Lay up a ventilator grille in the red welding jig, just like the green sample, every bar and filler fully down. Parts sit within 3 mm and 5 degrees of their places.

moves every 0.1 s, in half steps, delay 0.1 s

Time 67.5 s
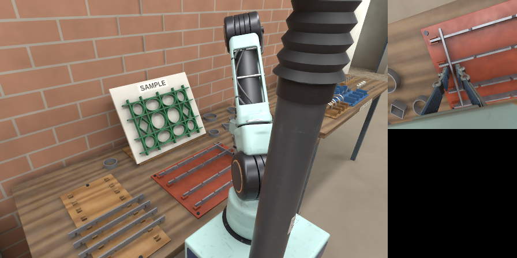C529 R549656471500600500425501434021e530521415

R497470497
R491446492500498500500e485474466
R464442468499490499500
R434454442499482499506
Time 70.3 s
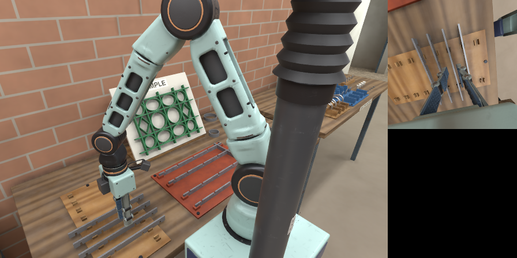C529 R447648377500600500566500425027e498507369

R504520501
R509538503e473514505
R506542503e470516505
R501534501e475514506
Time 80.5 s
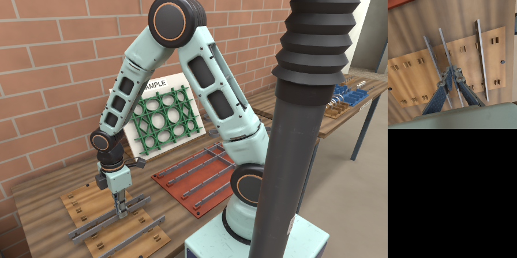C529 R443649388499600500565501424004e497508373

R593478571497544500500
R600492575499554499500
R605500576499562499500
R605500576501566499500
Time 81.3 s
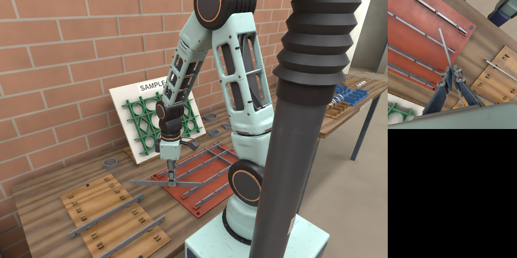C529 R482645417499600500489499401004e514503377

R605500576501566499500
R600500575501560499500
R595504572501552499500e505512538
R587508565500540497500
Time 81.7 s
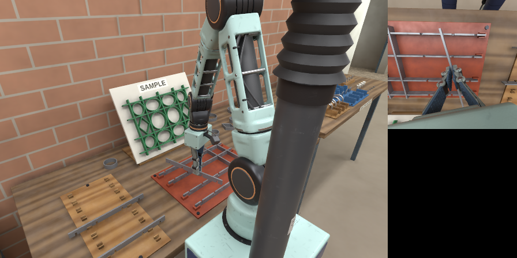C529 R508646436499600499438499422004e519505386

R563516547501524499500
R540522530501514499500
R520514514
R506504506
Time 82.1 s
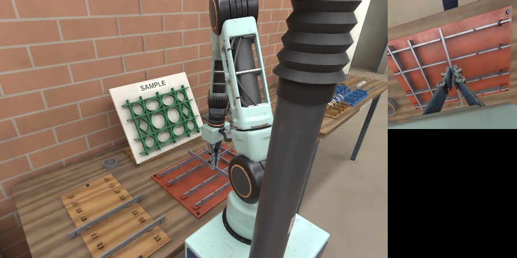C529 R519649444499600499425499433004e519508393

R500498500
hold
hold
hold
R499500499
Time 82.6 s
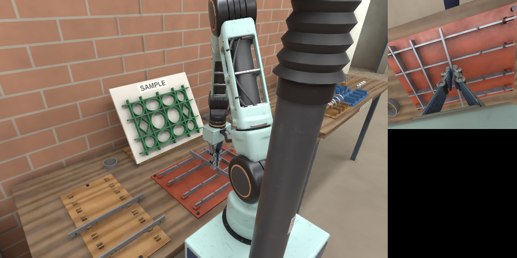C529 R520650445500600500425499434004e519508394

R499502499501500499500
R499506499
R500508500
R500510500
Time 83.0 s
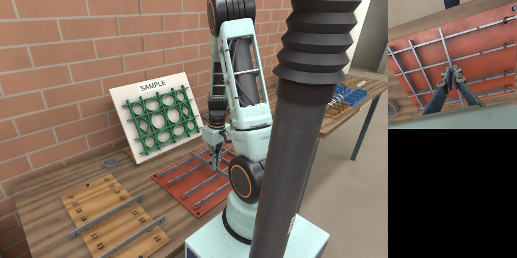C529 R520651445500600500425500433004e518509394

R500510500
R500510500
R500510500
R500510500
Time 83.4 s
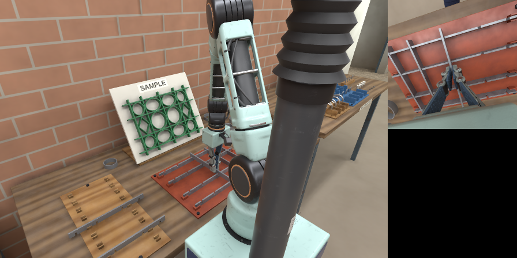C529 R520653445500600500425500434004e518510397

R500510500
R500510500
R500510500
R500506500
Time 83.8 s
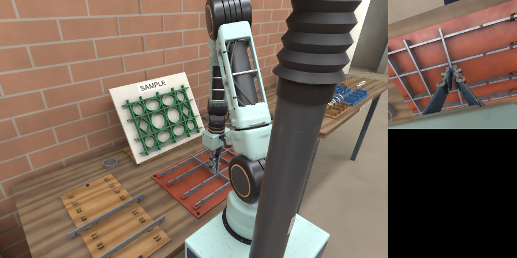C529 R520656445500600500425500433004e518511398

hold
hold
R500502500500500500515
hold
hold
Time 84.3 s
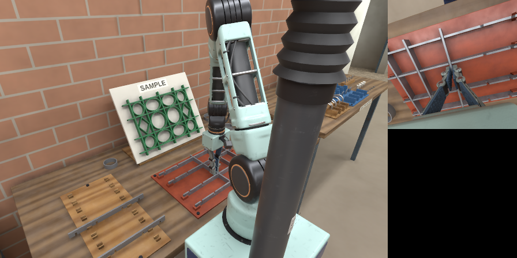C529 R520656445500600500425500434007e518511399

hold
R500484497
R497454494
R478440476500492500500
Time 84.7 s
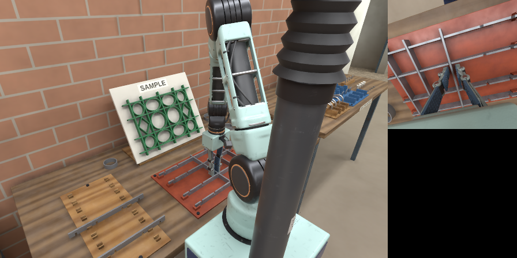C529 R520654445500600500425500434021e519509395

R451448444500478500500
R428468419500462500506
R418484407500450500500
R418496404499442499500
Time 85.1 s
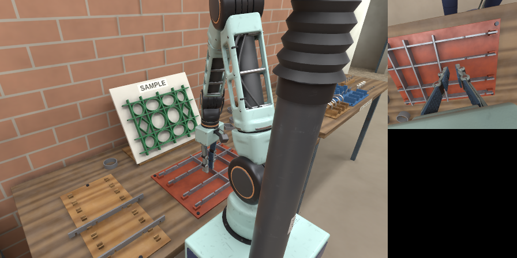C529 R511644434500600501437501423022e520503382

R415500404499436499500
R415500404499434501500
R415500401499430501500
R416500402499428501500
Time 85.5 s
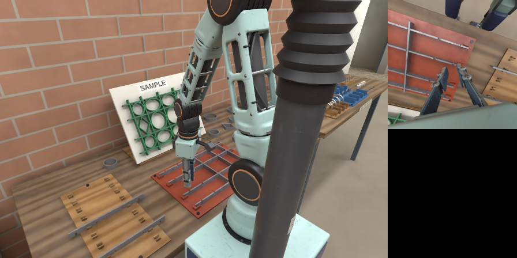C529 R490644410500600501485501401027e519500370

R415500401497428500500
R412500401497432500500
R413500402499436501500
R416502405497442503500
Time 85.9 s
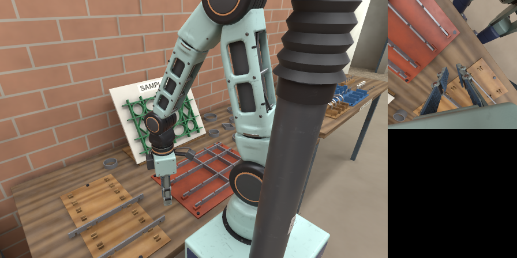C529 R472644389501600502537501407027e514501365

R421506409496452501500
R432514423497466500500
R450522446499480501500
R473520471497490503500
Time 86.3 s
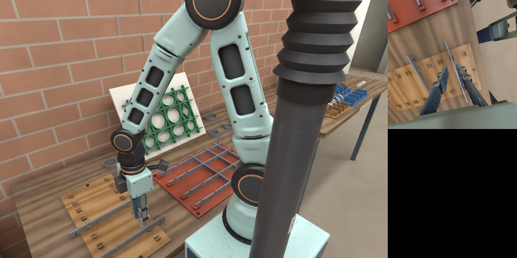C529 R457646371501600501564501423027e504503364

R488510489
hold
hold
R500500500500500500500
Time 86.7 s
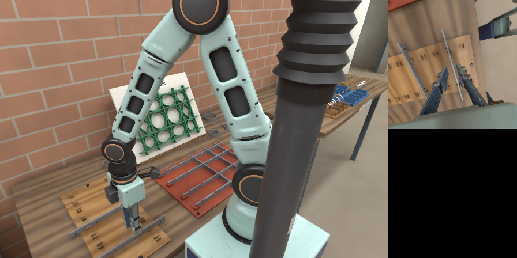C529 R454648369500600500566501425027e503504365

hold
hold
R503520503
R507540504
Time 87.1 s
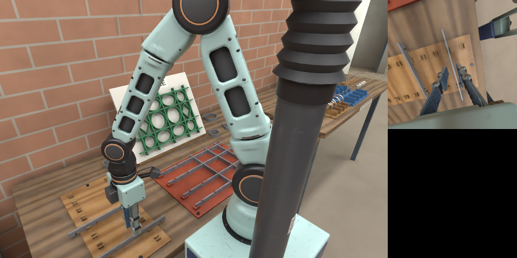C529 R454648369499600500566501425027e501505365

R506542503
R501534501
R500518500
R500506500500498500473
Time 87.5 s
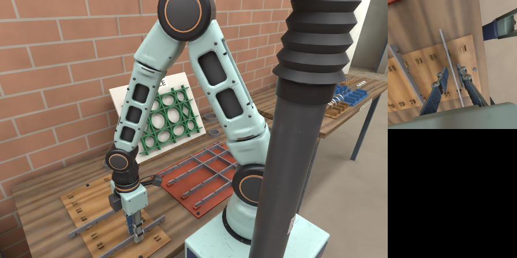C529 R455656369500600500566500425027e495508367

hold
R500500500500500500500
hold
hold
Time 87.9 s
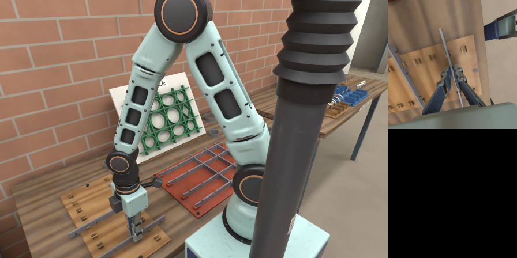C529 R455657369500600500567500425004e495508367

hold
R500494500
R501474501
R507452510500502500500
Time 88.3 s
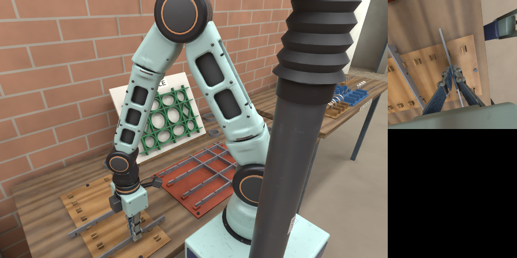C529 R455656369500600500567500425004e497507366

R527446535500516500500
R551456563500534500500
R566474584500552500500
R574490594499566499500
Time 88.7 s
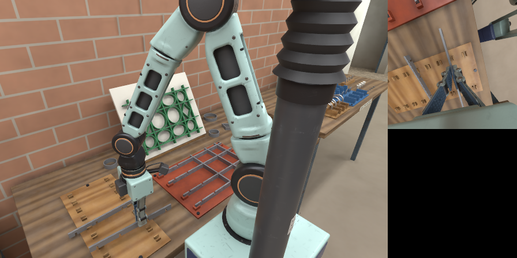C529 R463646379499600500553501415004e511502366

R575498595499576499500
R575500595501584499500
R572500592501584499500
R572498592501584499500
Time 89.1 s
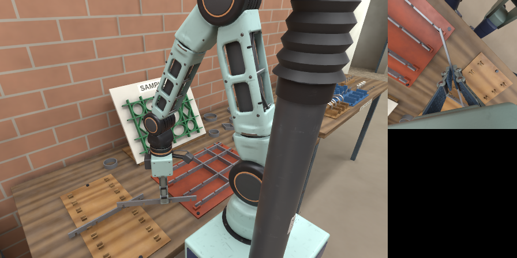C529 R479645399499600499496499400004e516501371

R574500594501582499500
R575500595501578499500e498508528
R569504587501564499500
R559508577503548500500
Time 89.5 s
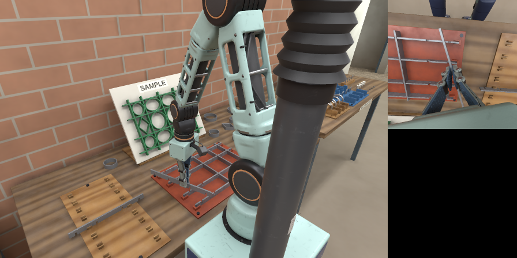C529 R495645419499600499441499419004e516502377

R545516557501532499500
R529522536501518499500
R513514518
R503504506
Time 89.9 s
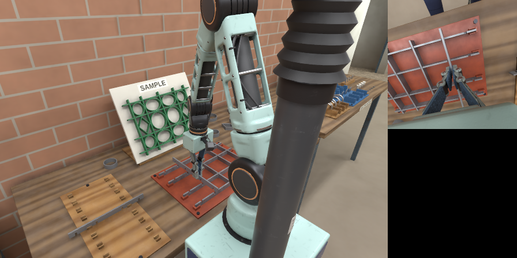C529 R503649430500600499425499434004e515505384

hold
hold
hold
R500502497
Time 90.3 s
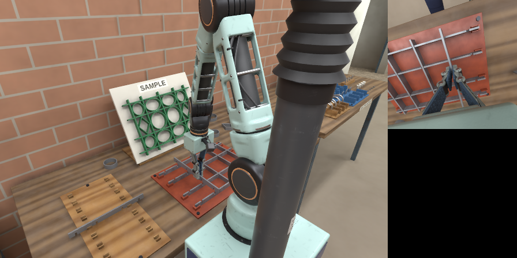C529 R503649430500600500425500434004e515505384

R500506497500500497500
R500510497
R500510500
R500510500
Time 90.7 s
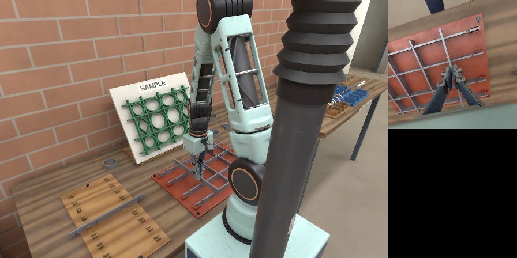C529 R503651430501600500425501434004e513506386

R500510500
R501510499
R501510499
R500510500
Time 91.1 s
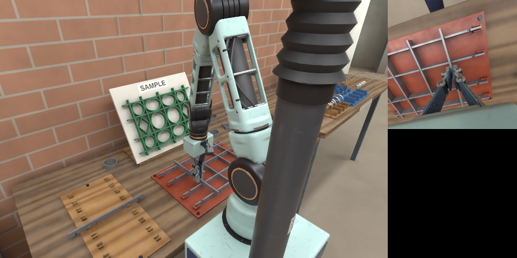C529 R503653430501600500425501434004e512507387

R499510501
R500510500
R500508500
hold
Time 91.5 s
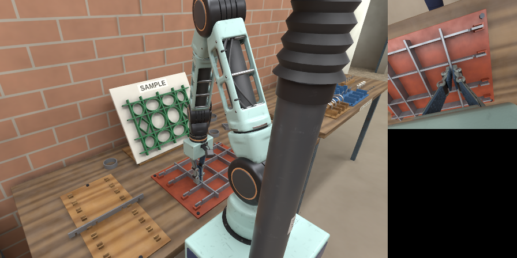C529 R503656430501600500425501434004e511508390

hold
R500500500
hold
R500502500499500499515
hold
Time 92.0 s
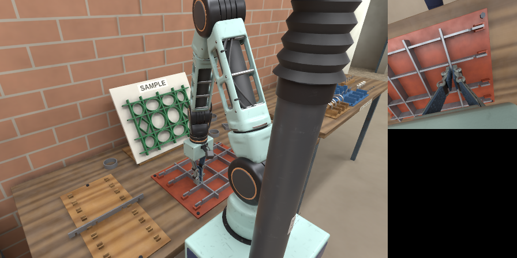C529 R503656430501600500425501434006e511508390

hold
hold
R500494500
R499472499
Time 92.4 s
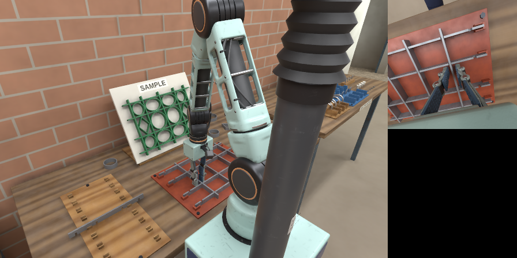C529 R503656430502600500425501434021e511509390

R491448494500498500500
R460444478500484500500
R427454463500466500506
R403472454500448500500
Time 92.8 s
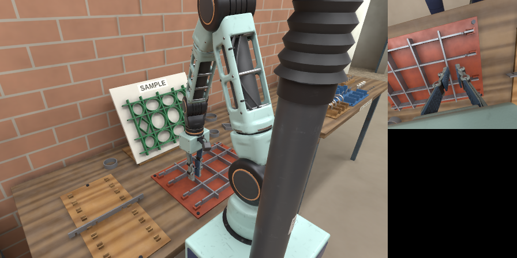C529 R498646427501600500431501428021e514504382

R394490448500434500500
R393498447499424501500
R390500444499418501500
R389500445499416501500
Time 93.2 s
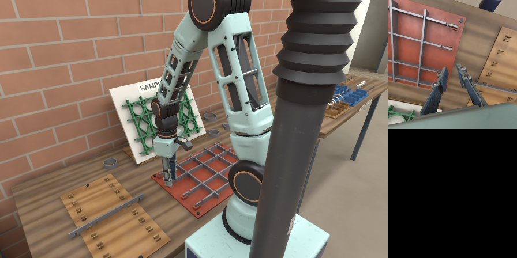C529 R472644414501600501484501401027e509504375

R392502445499416501500
R393500447499420501500
R394500445499426501500
R397504448499436501500
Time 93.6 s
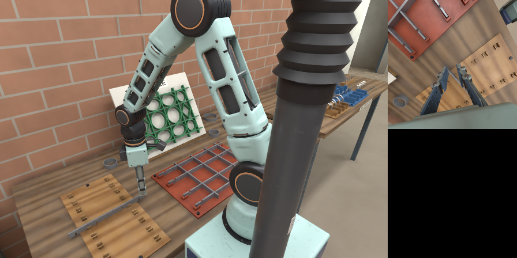C529 R449644402501600501543500410027e500508376

R409510453499448501500
R430518466500466503500e458522501
R454522478500482503500e466520498
R479514490
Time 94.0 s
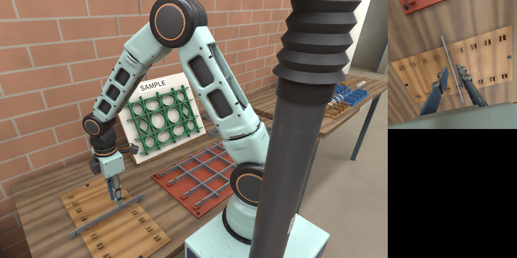C529 R434647395501600501566500424027e492512376

R494504497
R503500500499500501500
hold
hold
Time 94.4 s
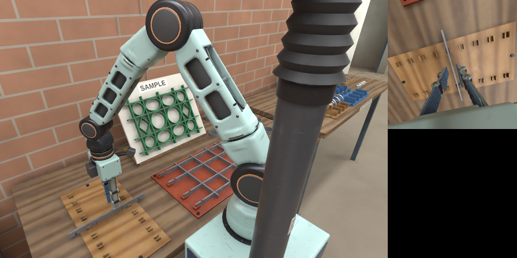C529 R432648394500600500567500426027e490513376

R500520503
R501538504
R501542504
R501532501
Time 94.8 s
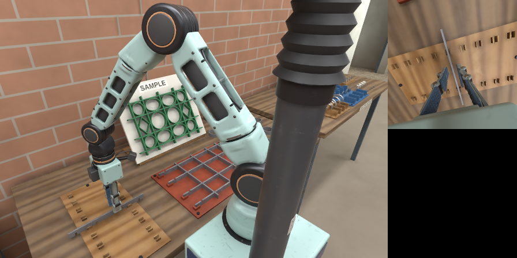C529 R433654394500600500567500425027e486516379

R500518500
R500506500501500501473
hold
R500500500500500500500
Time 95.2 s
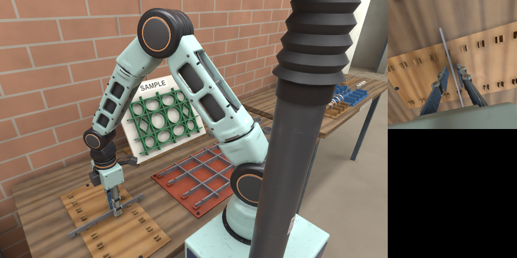C529 R433657394499600500567501425017e485517379

hold
hold
R500500500
R500496500
R504472501
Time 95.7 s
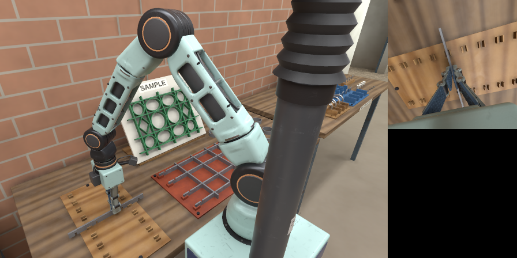C529 R433657394500600500567500425004e485517379

R514448505500504500500
R547444520500526500500
R583456535500550500500
R600476544499570501500
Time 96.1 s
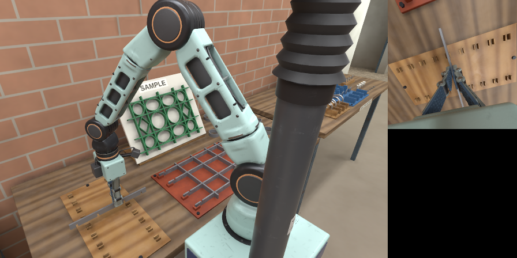C529 R437648396500600501560501420004e492512377

R603492544497584500500
R598500539499588499500
R595500539500590497500
R597498541499590499500
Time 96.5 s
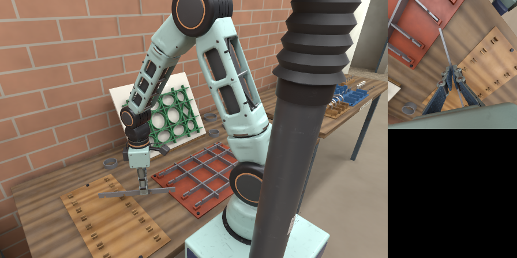C529 R459645406499600500505500400004e504506375

R598500542500590500500
R598504542500582500500
R593508539500568497500
R573516531500546497500
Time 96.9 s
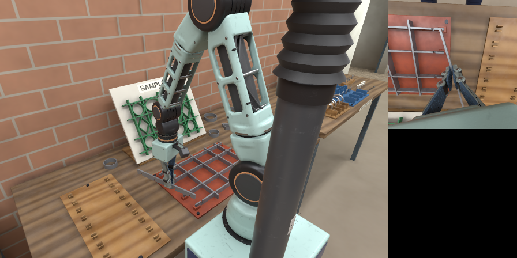C529 R483646416499600500437499422004e512503375

R547522520501522499500
R521516510501508499500
R506504503
hold
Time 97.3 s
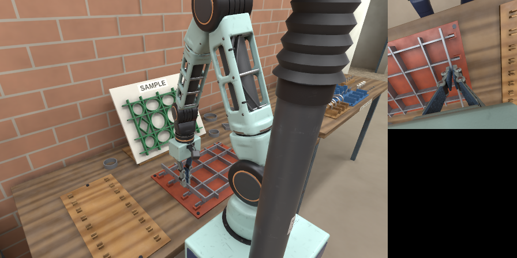C529 R491649419500600500425500434004e512504378

hold
hold
R500502500
R500508500501500499500
